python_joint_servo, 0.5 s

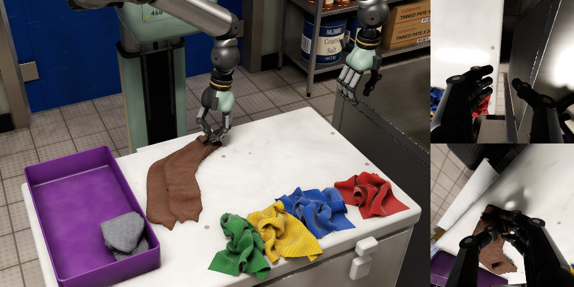R joints 113 -4 -121 110 -64 12 148, 409 -8 885, 6 -20 -98, 62 77 -12, 0, tips 0 -6 143, 23 5 144, 0 12 147, -23 4 145. L joints 128 46 -135 94 -73 24 41, 555 369 1002, 0 1 -100, 0 100 1, 34, tips 0 26 145, 23 -25 147, 0 -25 147, -23 -25 147. Torso joints 715. Base. Camera 1524 -527 1780, -72 34 -60, 43 90 0
right.servo_j([1.977, -0.076, -2.109, 1.924, -1.125, 0.207, 2.579])
right.gripper.move(0.000)
right.move_thumb(0.000, -0.006, 0.143)
right.move_index(0.023, 0.005, 0.144)
right.move_middle(0.000, 0.012, 0.147)
right.move_ring(-0.023, 0.004, 0.145)
left.servo_j([2.237, 0.796, -2.361, 1.633, -1.271, 0.420, 0.714])
left.gripper.move(0.034)
left.move_thumb(0.000, 0.026, 0.145)
left.move_index(0.023, -0.025, 0.147)
left.move_middle(0.000, -0.025, 0.147)
left.move_ring(-0.023, -0.025, 0.147)
torso.move(0.715)
base.move(0.000, 0.000, 0.000)

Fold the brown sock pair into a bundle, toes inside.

right.servo_j([2.030, -0.051, -2.106, 1.958, -1.175, 0.244, 2.563])
right.move_thumb(0.000, -0.001, 0.141)
right.move_middle(0.000, 0.005, 0.144)
right.move_ring(-0.023, 0.005, 0.145)
left.move_thumb(0.000, 0.027, 0.145)
